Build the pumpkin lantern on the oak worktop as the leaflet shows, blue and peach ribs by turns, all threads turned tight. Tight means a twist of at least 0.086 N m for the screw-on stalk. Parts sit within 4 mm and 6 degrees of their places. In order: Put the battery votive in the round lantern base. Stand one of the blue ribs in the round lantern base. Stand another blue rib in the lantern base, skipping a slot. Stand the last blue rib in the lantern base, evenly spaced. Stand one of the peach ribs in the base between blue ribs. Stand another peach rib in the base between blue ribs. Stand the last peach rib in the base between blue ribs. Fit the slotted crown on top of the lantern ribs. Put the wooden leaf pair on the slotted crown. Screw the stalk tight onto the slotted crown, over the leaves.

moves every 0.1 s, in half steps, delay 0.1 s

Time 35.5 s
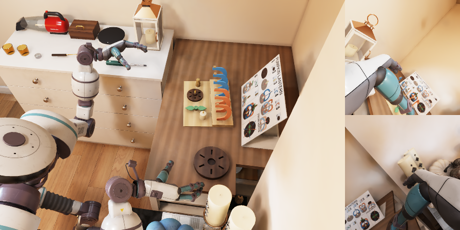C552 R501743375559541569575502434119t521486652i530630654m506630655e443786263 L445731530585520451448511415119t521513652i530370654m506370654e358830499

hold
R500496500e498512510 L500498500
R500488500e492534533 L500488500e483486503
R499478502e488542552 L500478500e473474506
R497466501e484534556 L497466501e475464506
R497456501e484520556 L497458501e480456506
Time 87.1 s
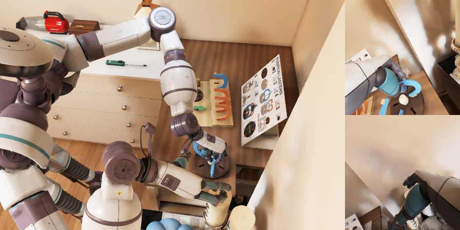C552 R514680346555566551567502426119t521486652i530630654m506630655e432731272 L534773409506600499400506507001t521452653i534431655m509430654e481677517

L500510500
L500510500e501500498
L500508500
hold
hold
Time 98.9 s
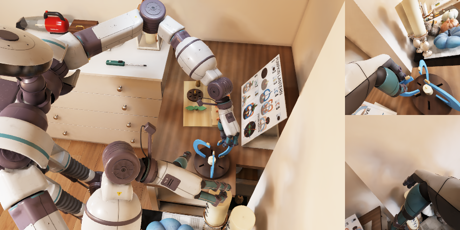C552 R514680346554566551567502426119t521486652i530630654m506630655e432731272 L550771430502600494456506590001t522454654i534434655m509432654e469679537

L500502496506502501500
L499504497506500501500
L501504498
hold
hold
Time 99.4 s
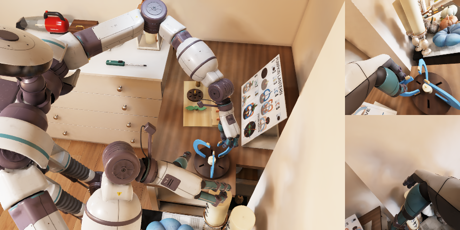C552 R514680346555566551567502426119t521486652i530630654m506630655e432731272 L550772429501600498456502590001t522454654i534434655m509432654e471677535

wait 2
L500500500
L501504503
L500508504
L501512503
L502512501
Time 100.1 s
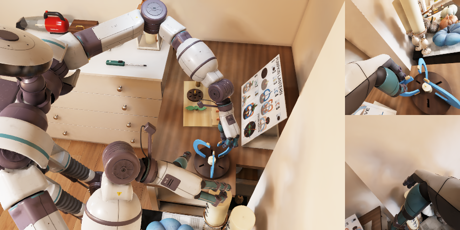C552 R514680346554566551567502426119t521486652i530630654m506630655e432731272 L550773430501600498456502590001t522454654i534434655m509432654e470678535

L500512500
L500512500
L500512500
L500512500e502500496
L500510500
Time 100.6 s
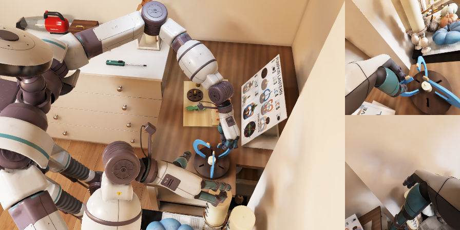C552 R514680346554566551567502426119t521486652i530630654m506630655e432731272 L550776430501600498456502590001t522454654i534434655m509432654e471680534

hold
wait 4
L500500500t501490497i499505499m499503499
Lt500497499i499502499m500501499
L500500500t500501500i500500499m500499500
Li500499500
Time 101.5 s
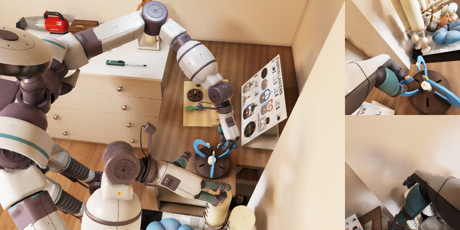C552 R514680346554566551567502426119t521486652i530630654m506630655e432731272 L550776430501600498456502590002t522455654i534433655m509432654e471680534

Lt500501500i500499500m500499500
Li500499500m500499500
Lt500503500i500497500m500497500
Lt500505500i500493500m500495500
Lt500503500
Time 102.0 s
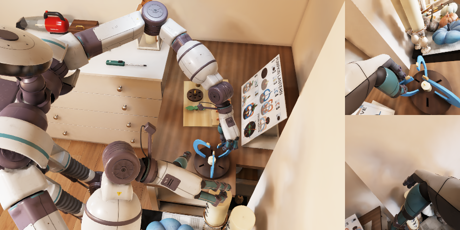C552 R514680346555566551567502426119t521486652i530630654m506630655e432731272 L550776430501600498456502590008t522458654i534430655m509429654e471680534

Lt500500499
L500496500i499499500
L499474502t500502500i499497500m500496500
L500450509500502500500t500504500i500496500m500495500
L503436537500510500500i500496500m500496500e481484529
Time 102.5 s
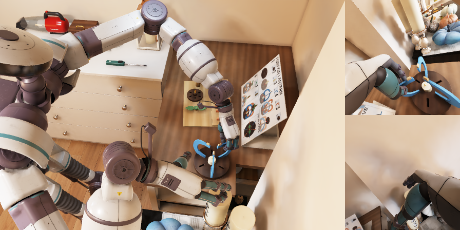C552 R515680346554566551567502426119t521486652i530630654m506630655e432731272 L550773430501600498457502590016t522460653i533424655m509424654e471679534

L504440570502518501500e471496542
L508454595502524501500e463512549
L509468607502526501500e464520545
L509484611501528503500e470524537
L509492611501528503500e476522529
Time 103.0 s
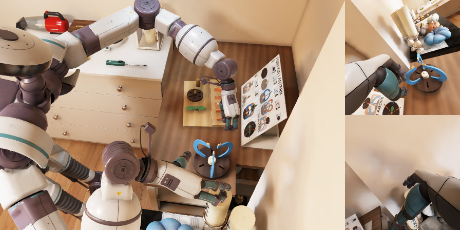C552 R514680346554566551567502426119t521486652i530630654m506630655e432731272 L551760451502600499474501597022t522463653i534421655m509421654e463679545

L509496611504528502500e479516523
L508502611504528502500e486516516
L507512606503528503500e492518508
L508520600503524503500e497518503
L507532569502516501500e501518498
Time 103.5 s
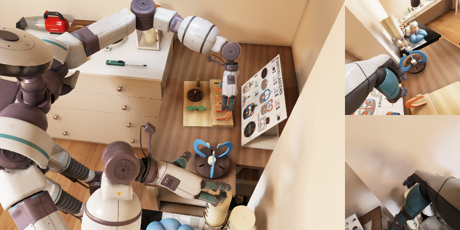C552 R514679346555566551567502426119t521486652i530630654m506630655e432731272 L553761479500600500499500600022t522463653i534421655m509421654e458684551

L502540536502510501500e504516495
L501528513
hold
hold
hold
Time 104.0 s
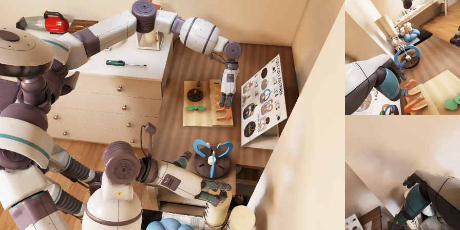C552 R514679346555566551567502426119t521486652i530630654m506630655e432731272 L554766487500600500505500600022t522463653i534421655m509421654e458688550

hold
L500500500
hold
L501510498
L499526497500498500500
L499538497t500496500i500504500m500503500
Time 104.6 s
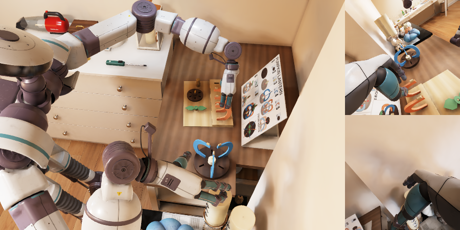C552 R514679346555566551567502426119t521486652i530630654m506630655e432731272 L554768487500600501505499600022t522463653i534421655m509421654e458688550

L501536498t500495500i500506500m500505500
L501528498t500495500
Lt500496500i500506500m500505500
L498504499t500496500i500506500m500505500
Lt499496500i500506500m500505500
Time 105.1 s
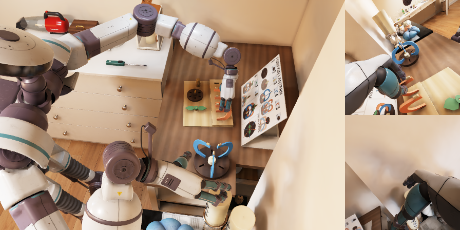C552 R514680346554566551567502426119t521486652i530630654m506630655e432731272 L554775486500600501504499600010t522457653i534428655m509427654e459692549

L500502500t499496500i500506500m500505500
Lt500501500i500502500m500505500
Lt500499500i500502499m500501500
Lt501494498i499504498m500501499
Lt501488496i499505498m499502498
Lt501486496i499506498m499504498
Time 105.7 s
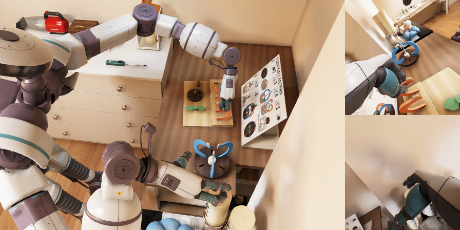C552 R514680346554566551567502426119t521486652i530630654m506630655e432731272 L554775486500600501504499600003t522455653i534433655m509432654e459692549

L500494500
L500470500i498507498m500505498e496482505
L499442493e495470506
L496422470498506499500t501489496e503464499
L493420442500512500500e515466485
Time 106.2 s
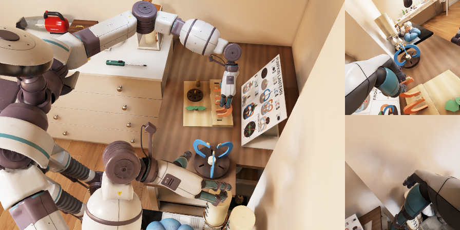C552 R514679346555566551567502426119t521486652i530630654m506630655e432731272 L554767485500600501505499600001t521454653i534433655m509431655e458689550

L494424421499518502500e526468470
L495432408499520502500e532472462
L493440403499522502500e538476454
L491444402497522501500e536478453
L493442403497522501500e540478445
